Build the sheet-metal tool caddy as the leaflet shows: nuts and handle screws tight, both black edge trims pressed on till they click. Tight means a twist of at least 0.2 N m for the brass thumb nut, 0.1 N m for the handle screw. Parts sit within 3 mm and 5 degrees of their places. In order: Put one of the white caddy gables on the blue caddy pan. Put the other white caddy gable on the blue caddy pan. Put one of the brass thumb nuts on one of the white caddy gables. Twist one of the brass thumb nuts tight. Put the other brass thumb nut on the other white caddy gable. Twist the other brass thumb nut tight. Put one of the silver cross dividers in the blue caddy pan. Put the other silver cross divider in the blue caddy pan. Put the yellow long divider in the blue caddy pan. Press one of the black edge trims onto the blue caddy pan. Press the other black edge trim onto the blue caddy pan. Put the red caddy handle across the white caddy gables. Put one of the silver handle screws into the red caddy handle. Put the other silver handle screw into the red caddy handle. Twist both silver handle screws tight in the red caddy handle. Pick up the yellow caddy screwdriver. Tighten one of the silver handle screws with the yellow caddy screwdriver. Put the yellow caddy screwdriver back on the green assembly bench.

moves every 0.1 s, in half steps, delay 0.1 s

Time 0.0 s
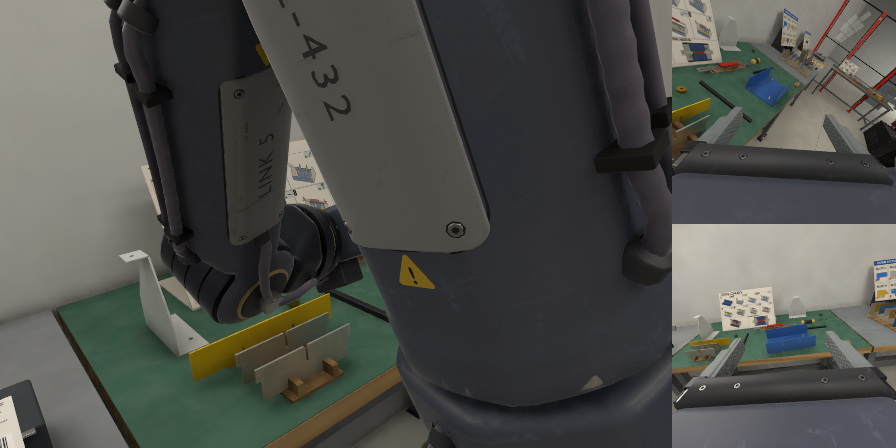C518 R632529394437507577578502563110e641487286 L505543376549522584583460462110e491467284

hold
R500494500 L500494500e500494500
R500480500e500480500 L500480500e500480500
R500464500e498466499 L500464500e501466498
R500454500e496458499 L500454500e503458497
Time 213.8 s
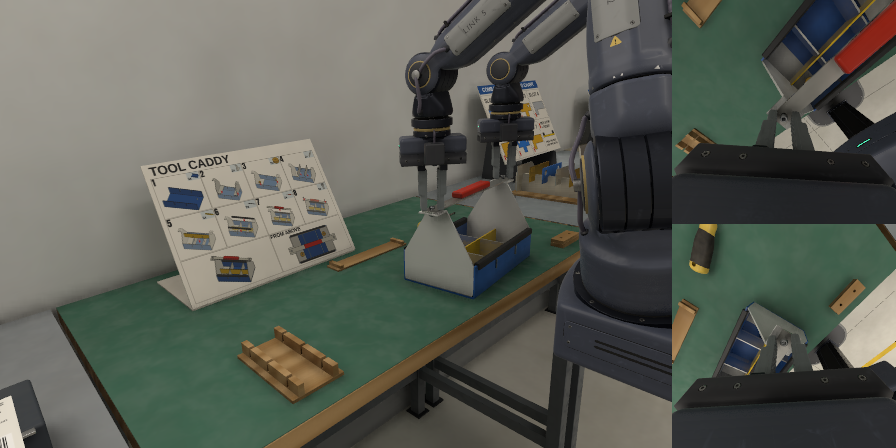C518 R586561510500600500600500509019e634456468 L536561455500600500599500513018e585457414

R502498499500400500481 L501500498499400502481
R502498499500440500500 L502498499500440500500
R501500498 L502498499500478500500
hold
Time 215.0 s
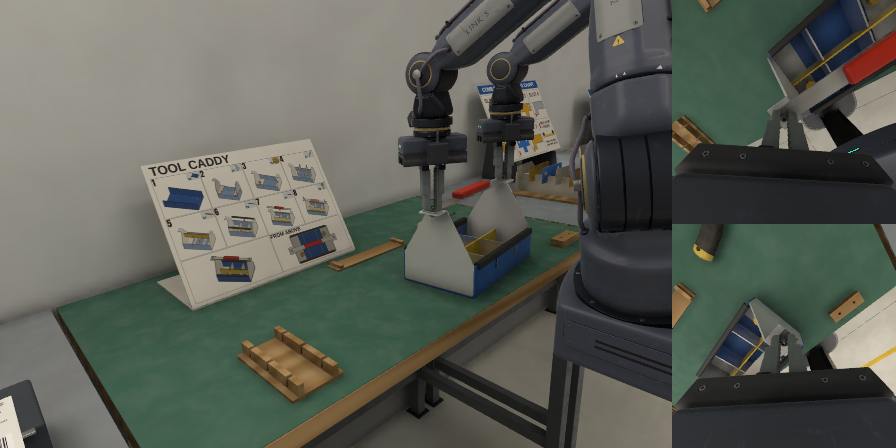C518 R587561510500600500599500484009e632456467 L536561455500600500599500489009e582456412

R501498498500606500500 L501500498502608501500
R501498498500604500500e467502468 L501500498500604500500
R501498498500604500500 L501500498500604500500
R499498498500604500500 L501500498500604500500
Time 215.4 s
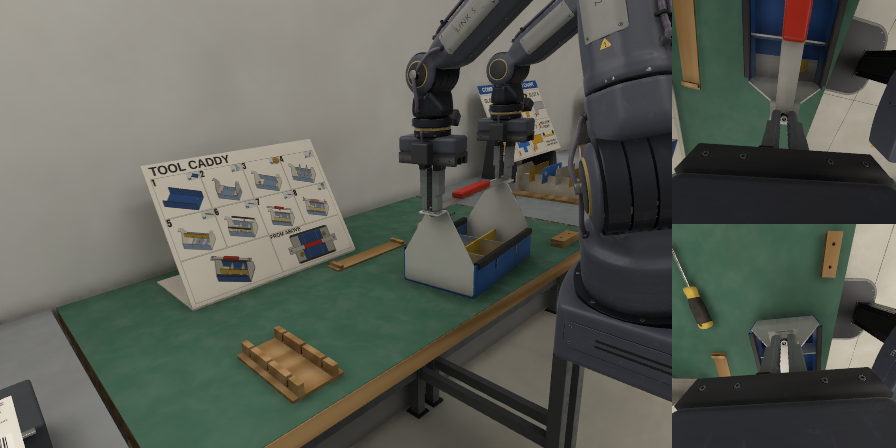C518 R587561510500600500557500418009e626457460 L536561455500600500560500420009e573454406

R499498498500606500500e464512463 L501500498500604500500
R499498498500604500500 L501500498500604500500
R499498498500604500500 L501500498501606498500
R501498498500604500500e458518464 L501500498500604500500
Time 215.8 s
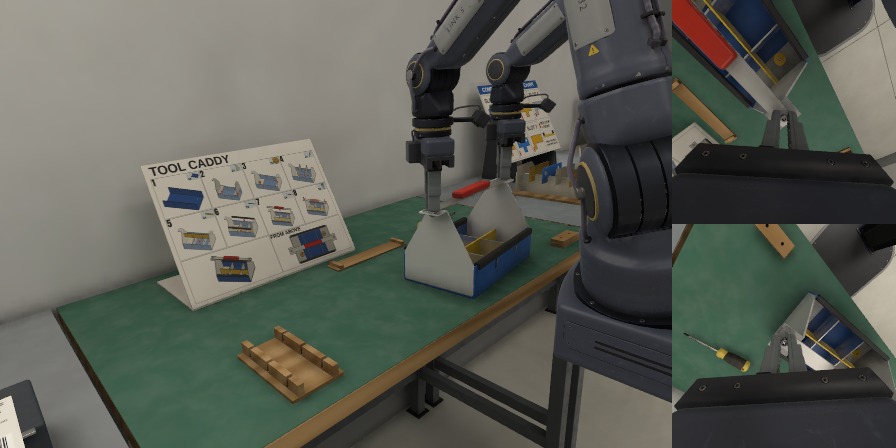C518 R587562510500600500482500402009e618459453 L536561455500600500485500401009e565454401

R501498498500606500500 L501500498500606500500
R501498498500604500500 L501500498500604500500
R501498498500604500500e455528465 L501500498500602500500
R501498498500606500500 L500500500500606500500
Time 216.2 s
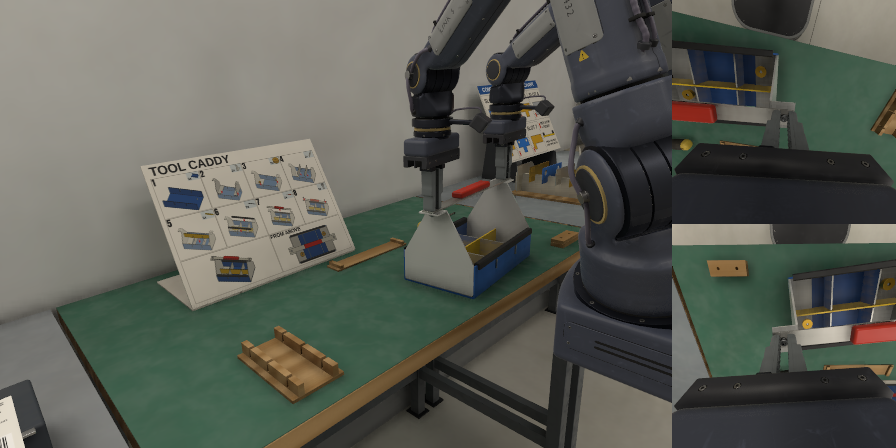C518 R587562510500600500417500445009e609464445 L536561455500600500419500441009e559454397

R501498498500606500500 L500500500500606500500
R501498498500606500500e458536472 L502500501500606500500
R501498498500608500500 L502500501500606500500
R501498498500606500500 L502500499502606501500
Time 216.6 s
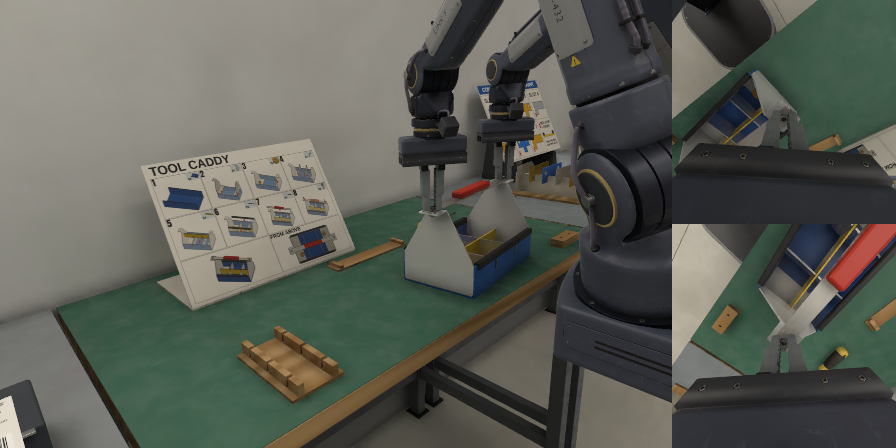C518 R586562510500600500403500522009e599472439 L536561455500600499402500518009e553456395

R501498498500604500500e460542479 L502500499502604501500e485502494
R501498498500606500500 L502500499500606500500
R502498499500604500500 L502500499500604500500
R502498499500606500500e467544485 L502500499500606500500
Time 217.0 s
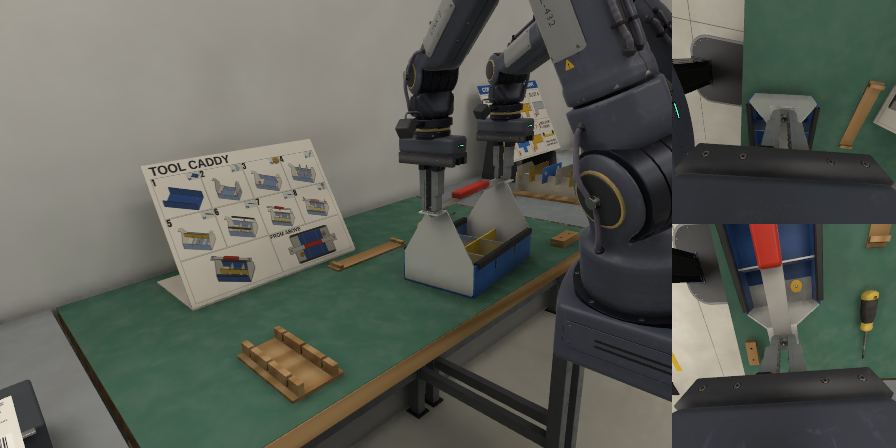C518 R586562510500600500447500585009e592480435 L536561455500600500443500582009e550456393

R502498499500600500500 L502500499500600500500
R502498499500564500500 L502500499500562500500
L502500499500522500500
hold
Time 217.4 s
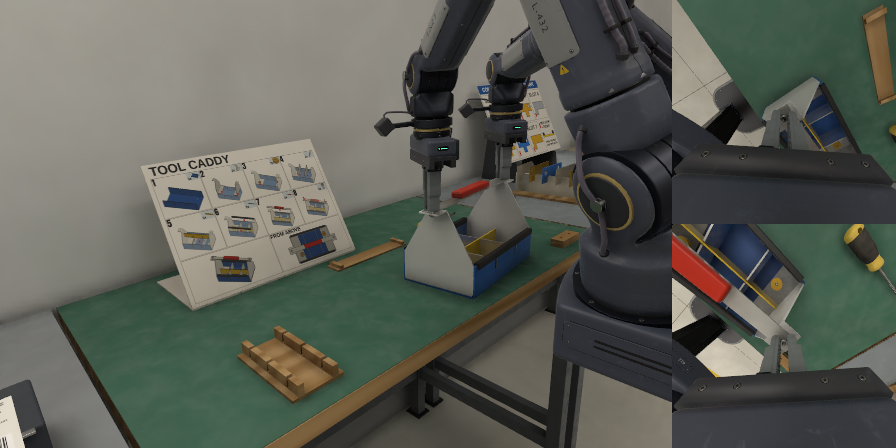C518 R586562510500600500492500600009e588486433 L536561455500600500488500599009e547457392

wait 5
R503498497
hold
hold
R503498497500500500514 L502498499500500500515
R503498497500500500509 L502498499500500500509
hold
hold
